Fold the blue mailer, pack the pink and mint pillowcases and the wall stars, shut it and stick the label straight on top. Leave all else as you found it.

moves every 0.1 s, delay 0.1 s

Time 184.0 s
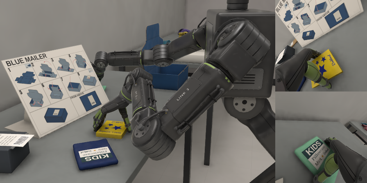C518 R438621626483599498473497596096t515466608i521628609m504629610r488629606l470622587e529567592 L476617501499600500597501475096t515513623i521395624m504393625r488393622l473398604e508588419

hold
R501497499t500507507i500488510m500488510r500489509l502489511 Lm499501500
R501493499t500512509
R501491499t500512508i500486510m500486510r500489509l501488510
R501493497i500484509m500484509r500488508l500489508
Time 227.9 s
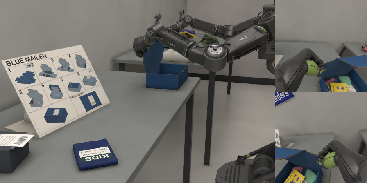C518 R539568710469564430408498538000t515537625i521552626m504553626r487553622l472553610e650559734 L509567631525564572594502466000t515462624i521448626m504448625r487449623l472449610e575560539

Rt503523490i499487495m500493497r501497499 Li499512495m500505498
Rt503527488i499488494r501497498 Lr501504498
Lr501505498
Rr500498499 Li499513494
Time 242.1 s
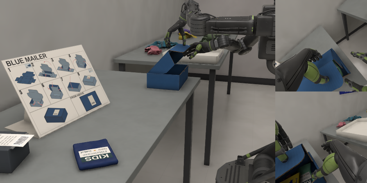C518 R574585693422560480465485592096t515489623i521606624m504604626r487603622l472601604e672577732 L556567676513599495593486467069t515496625i521411625m504411625r488410622l473410609e571533595

R502500511503486488500
R500501512503486489500l500501499
R498502511504485489500
R495501511504485490500
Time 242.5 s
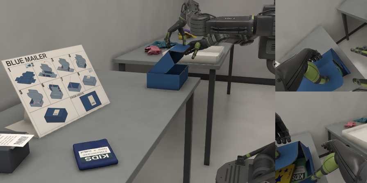C518 R575587698439573468443488582096t515488623i521606624m504606625r488607622l472604602e677565739 L556567676513599495593486467069t515495625i521411625m504411625r488410622l473410609e571533595

R491502510504485490500
R486504510504484491500
R482505509504483493500
R479505509503483494500 Lt501500499
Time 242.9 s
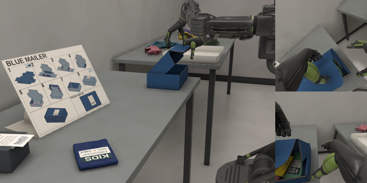C518 R569590703458582460424493565096t515488623i521606624m504606625r488607622l472604602e676558742 L556567676513599495593486467069t515495625i521411625m504411625r488410622l473410609e571533594

R477505508503483494500
R475507508503483495500
R474508508502483496500
R472512508498483497500
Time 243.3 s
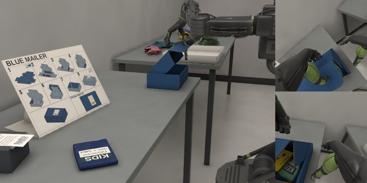C518 R559593707476586455410498544096t515488623i521606624m504606625r488607622l472604602e666556741 L556567676513599495593486467069t515496624i521411625m504411625r488410622l473410609e571533594

R471516506494484500500 Lt500500501
R475517502489488503500
R481516497486491504500e480517485
R486514491485492504500e482519484
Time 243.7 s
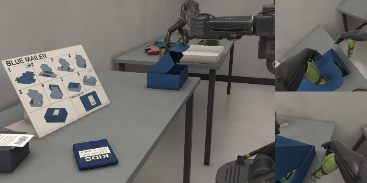C518 R548601708485577438403501525096t515488623i521606624m504606625r488607622l472604602e655561735 L556567676513599495593486467069t515496625i521411625m504411625r488410622l473410609e571533594

R490510486484492504500 Lt500499500
R493507482484492504500
R494505481485492504500
R497503487491495502500
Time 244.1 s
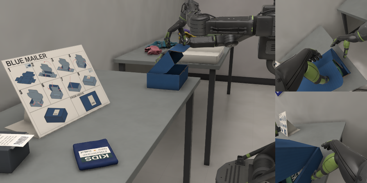C518 R544604701490559420401500513096t515488623i521606624m504606625r488607622l472604602e648569727 L556567676513599495593486467069t515495625i521411625m504411625r488410622l473410609e571533594

R500500494
hold
hold
R499499496500497500500 L503505498
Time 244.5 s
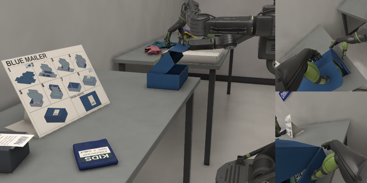C518 R544604699490557419401500512096t515488623i521606624m504606625r488607622l472604602e647570726 L556567676513599495593486467069t515495624i521411625m504411625r488410622l473410609e571533595

R497499493500493500500 L505511497501500501500
R498498491500491500500 L506514496t500501500
R501498492501492500500 L506514496501500501500
R505498494 L506514496
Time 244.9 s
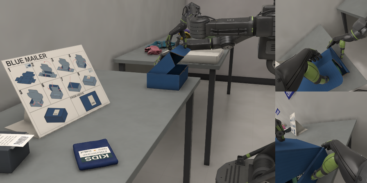C518 R543604697500557418400500501096t515488623i521606624m504606625r488607622l472604602e641569723 L558572676512599496593487467069t515495624i521411625m504411625r488410622l473410609e571536593

R508499495 L505514497501500502500
R506499497500500500500 L503515498502500508500
L500517499504500512500
L495517500504500510500
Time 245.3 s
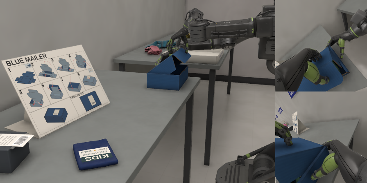C518 R546604696500557418400500500096t515488623i521607624m504606625r488607622l472604602e643570724 L559579675502600499594498466072t515498624i521411625m504411625r488410622l473410609e570541591

Ri500498501 L491515501503500506500t500497500
R501499499 L487512503500500501500t500495500
L485509504499500497500t500493501e501498503
L488505502499500497500t500492501e501499503
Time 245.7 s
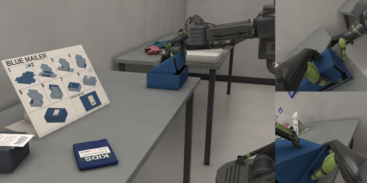C518 R545604696500557418400500500096t515488623i521607624m504606625r488607622l472604602e643570724 L555584677501600500594499466074t515501624i521411625m504411625r488410622l473410609e571543591

Ri500497501 Lt500491501e500499501
Lt501489501
Ri500496502 Lt501487501
L498501499501499502500t501486501
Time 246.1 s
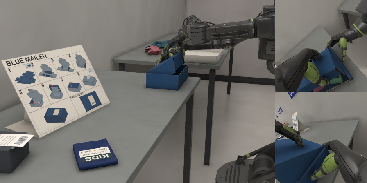C518 R545604696500557418400500500096t515488623i521607624m504606625r488607622l472604602e643570724 L554585677502600499594498466075t514501624i521411625m504411625r488410622l473410609e571542591

Ri500496502 L501505498502500507500t501485501
Ri500495502 L505510497504500512500t501485501
L506513496505500515500t502485500
Ri500494502 L506514496506500515500t502485500
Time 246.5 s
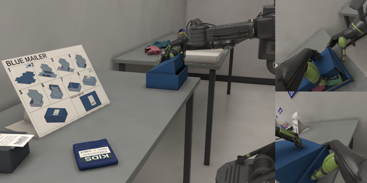C518 R545604696500557418400500500096t515488623i521607624m504606625r488607622l472604602e643570724 L556588677488599504593513466071t514497624i521411625m504411625r488410622l473410609e570545589

Ri500494502 L507513496506500515500
Ri500494502 L508511496505500513500
Ri500494502 L507506496501500503500t502491501
L504502497497500493500t501494501
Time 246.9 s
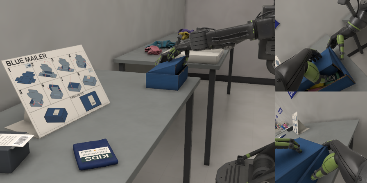C518 R545604696500557418400500500096t515488623i521607624m504606625r488607622l472604602e643570724 L558592675474596510590528467067t515490624i521409625m504408625r488410622l473410609e571549588

Ri500494502 L501500498495500487500
L501500498494500484500t501496500i499504501m501506501
L500503498494500482500m501507501e500495503
L500506499494500482500t500496500m500503501r500503500l500502500
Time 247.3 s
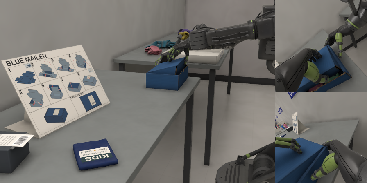C518 R545604696500557418400500500096t515488623i521607624m504606625r488607622l472604602e643570724 L559592675492600503593508465073t516495625i521408625m504405624r488410622l473410609e571547589

Ri500493502 L501511498495500486500t499490500i500507501m500504501
L502516498496500490500t500480499i500511500m500506501
L502514498t501468497i500518500m501510501
Lt501466495i500518499m500511500
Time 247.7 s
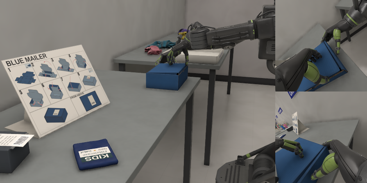C518 R545604696500557418400500500096t515488623i521603625m504606625r488607622l472604602e643570724 L560596675504600498594496465053t516481624i521416626m504410625r488413622l474415610e571548590

Lt499515500i500495500m500501500r500497500l499494498
Ri499498501 Li500487500
Ri499499500
Li500490500m500499501
